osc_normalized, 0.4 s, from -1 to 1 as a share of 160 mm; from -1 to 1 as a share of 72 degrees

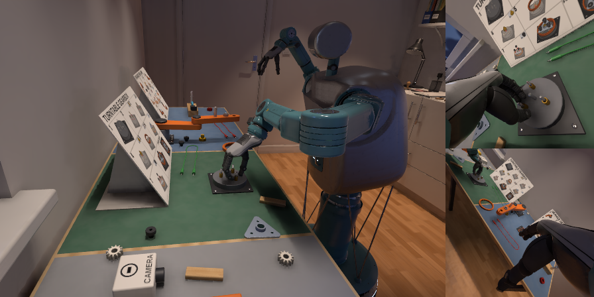R 315 -451 293, 0 0 -100, 87 50 0, 96, tips 15 -12 123, 24 105 124, 6 106 125. L 488 258 46, 0 0 -100, -80 -60 0, 24, tips 15 -27 124, 24 -66 125, 7 -67 125. Base. Camera 520 999 440, 2 -92 -38, -100 -4 5

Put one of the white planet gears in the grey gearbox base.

[0.000, 0.000, 0.000, 0.000, 0.000, 0.000, -1.00, 0.000, 0.000, 0.000, 0.000, 0.000, 0.000, 0.000, 0.000, 0.000, 0.001, 0.000, 0.347, 0.000, 0.000, 0.000, 0.50, 0.000, 0.000, 0.000, 0.000, 0.000, 0.000, 0.000, 0.000, 0.000, 0.000, 0.000, 0.000]
